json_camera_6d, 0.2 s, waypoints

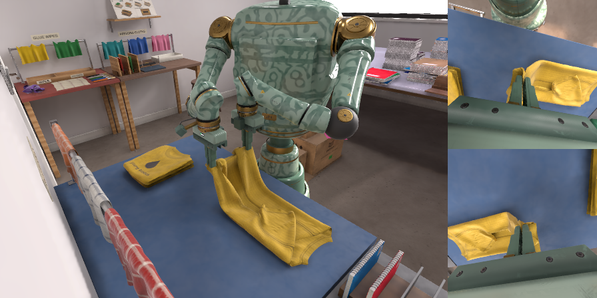R -39 43 834, 4 87 49, -62 -36 70, 3. L 80 -12 921, 4 87 49, 63 36 -69, 5. Base. Camera 1376, -4 -87 -50
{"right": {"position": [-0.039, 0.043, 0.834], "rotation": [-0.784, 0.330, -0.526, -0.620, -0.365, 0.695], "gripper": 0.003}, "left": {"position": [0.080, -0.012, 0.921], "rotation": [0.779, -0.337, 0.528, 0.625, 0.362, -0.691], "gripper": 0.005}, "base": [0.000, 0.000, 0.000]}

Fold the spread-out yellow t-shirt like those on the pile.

{"right": {"position": [-0.040, 0.043, 0.834], "rotation": [-0.784, 0.330, -0.526, -0.620, -0.364, 0.695], "gripper": 0.000}, "left": {"position": [0.080, -0.012, 0.921], "rotation": [0.779, -0.338, 0.528, 0.625, 0.362, -0.691], "gripper": 0.000}, "base": [0.002, 0.005, 0.000]}
